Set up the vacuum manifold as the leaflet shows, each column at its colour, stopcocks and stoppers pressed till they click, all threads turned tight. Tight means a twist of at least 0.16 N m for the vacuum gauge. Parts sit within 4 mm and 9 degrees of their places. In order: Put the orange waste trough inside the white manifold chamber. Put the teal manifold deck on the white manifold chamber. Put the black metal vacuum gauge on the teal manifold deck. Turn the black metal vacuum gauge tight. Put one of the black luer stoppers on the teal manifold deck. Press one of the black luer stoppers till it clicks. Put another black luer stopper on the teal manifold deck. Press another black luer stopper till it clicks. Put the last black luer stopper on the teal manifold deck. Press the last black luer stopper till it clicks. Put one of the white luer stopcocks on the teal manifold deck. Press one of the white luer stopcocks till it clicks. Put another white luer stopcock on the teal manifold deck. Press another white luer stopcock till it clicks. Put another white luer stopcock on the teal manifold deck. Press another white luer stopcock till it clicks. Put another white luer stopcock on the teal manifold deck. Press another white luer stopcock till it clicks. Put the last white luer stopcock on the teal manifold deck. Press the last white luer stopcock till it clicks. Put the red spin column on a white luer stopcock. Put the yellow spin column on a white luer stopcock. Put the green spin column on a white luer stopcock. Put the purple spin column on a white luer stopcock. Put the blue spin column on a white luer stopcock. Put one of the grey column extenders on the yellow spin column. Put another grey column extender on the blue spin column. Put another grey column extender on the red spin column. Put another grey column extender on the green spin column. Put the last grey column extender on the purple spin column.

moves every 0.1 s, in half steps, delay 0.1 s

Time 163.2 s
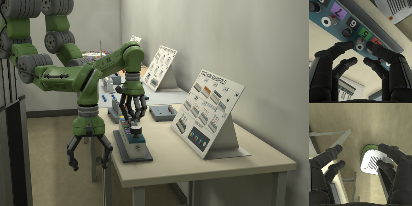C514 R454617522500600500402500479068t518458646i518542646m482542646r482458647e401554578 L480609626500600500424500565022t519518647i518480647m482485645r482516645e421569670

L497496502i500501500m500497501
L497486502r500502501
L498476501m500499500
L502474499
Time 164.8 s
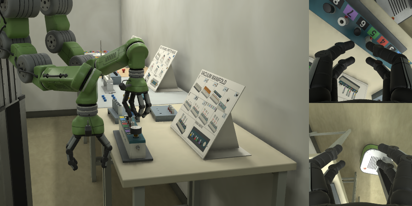C514 R454616523500600500402500479068t518458646i518542646m482542646r482458647e401554578 L484606623500600499424500565020t518517644i518481647m482481647r482520647e425565667

L499538505
L499538505t500505505
Lt500506506
hold
Lt501507506
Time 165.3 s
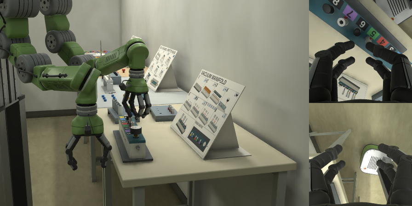C514 R453616523500600500402500479068t518458646i518542646m482542646r482458647e401554578 L484606622499600499424500565020t518517644i518481647m482481647r482520647e426565667

L497538507t501508506
L497528507t501508506
L497514507
L498492504t501509505
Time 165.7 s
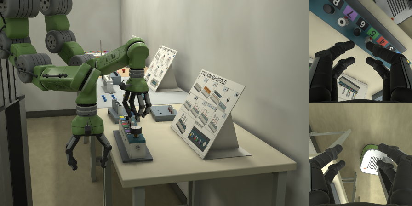C514 R453616523500600500402500479068t518458646i518542646m482542646r482458647e401554578 L484606623499600499424500565020t518517646i518481647m482481647r482520647e426565667

L498472508t501509504
L505458527
L511458554t500497497
L521480583t499494496
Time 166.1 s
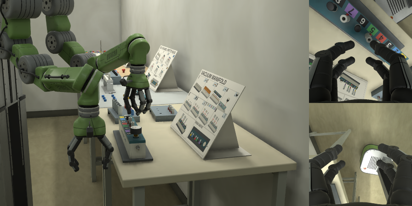C514 R455617522499600500402499479068t518458646i518542646m482542646r482458647e401554578 L485601624500600500424500565029t519526651i518481647m482481647r482520647e426563668

L532502600
L537512606
L537512606500500500500t500499499
L537512606
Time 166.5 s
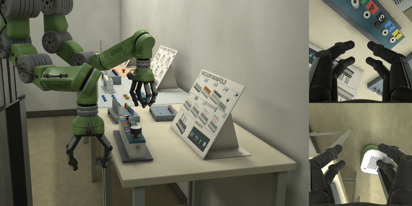C514 R454616523500600500402500479068t518458646i518542646m482542646r482458647e401554578 L491599644500600500424500565023t518520647i518481647m482481647r482520647e425562676

L536512607
L534512608
L534512608
L534512608
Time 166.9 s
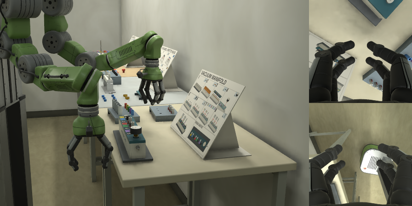C514 R454617522500600500402500479068t518458646i518542646m482542646r482458647e401554578 L499602667500600499424500565023t518519646i518481647m482481647r482520647e427563684

L536510607
L536512607
L536512607
L535510605
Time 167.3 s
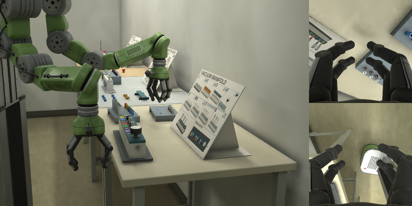C514 R454617523500600500402500479068t518458646i518542646m482542646r482458647e401554578 L507605690500600499424500565023t518519646i518481647m482481647r482520647e433563691

L535510605
L536510607
L536512607
L534512603
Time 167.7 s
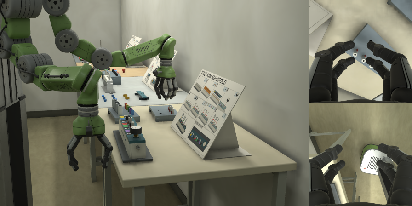C514 R454617523500600500402500479068t518458646i518542646m482542646r482458647e401554578 L515608713499600499424500565023t518520646i518481647m482481647r482520647e441560700

L532514597
L525524576
L515534549
R497500499 L506530522
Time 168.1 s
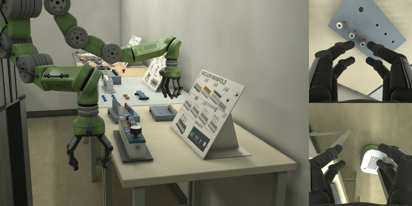C514 R454616523500600500402500479068t518458646i518542646m482542646r482458647e401554578 L522612734499600499424500565023t518520646i518481647m482481647r482520647e449554710

L500520504
L499510498
L498502497
hold
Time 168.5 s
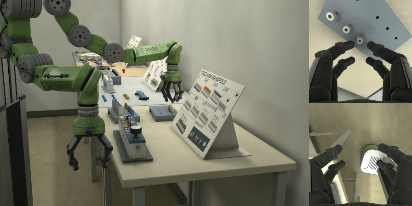C514 R454617523500600500402500479068t518458646i518542646m482542646r482458647e401554578 L523617737500600500424500565023t518520646i518481647m482481647r482520647e450554712

hold
hold
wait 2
L498498497
hold
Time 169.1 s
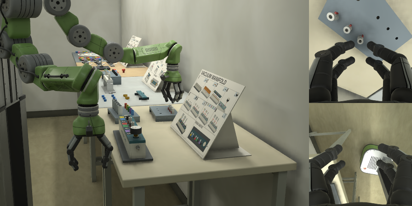C514 R454617523500600500402500479068t518458646i518542646m482542646r482458647e401554578 L523617737500600500424500565023t518520646i518481647m482481647r482520647e450554711

hold
hold
L498510501
L497520499
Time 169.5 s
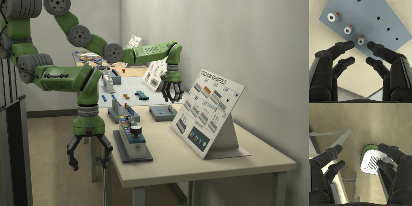C514 R454617523500600500402500479068t518458646i518542646m482542646r482458647e401554578 L523617736500600500424500565023t518520646i518481647m482481647r482520647e450554711

L497524499
L497522499
L497518499
L497512499
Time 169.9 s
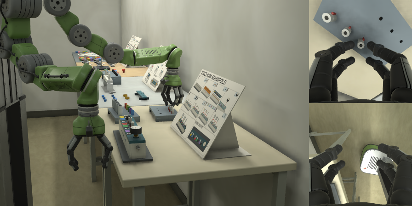C514 R454617523500600500402500479068t518458646i518542646m482542646r482458647e401554578 L523622736500600500424500565023t518520646i518481647m482481647r482520647e450555711

L498504501
hold
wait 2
Lt500495500i500505500m500505500r500495500
hold
